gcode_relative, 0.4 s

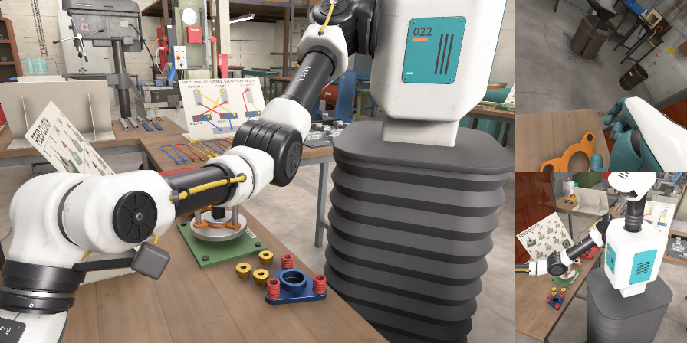R 673 -291 36, 0 1 -100, 99 15 0, 29, tips 16 17 107, 16 77 108, 6 44 74, -10 40 66, -21 39 60. Base. Camera 770 -40 373, -87 -37 -33, -39 92 1

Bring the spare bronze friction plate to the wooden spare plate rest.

G91 G1 X-0.5 Y2.1 Z-8.9 A0.0 B0.0 C0.0 S28.8
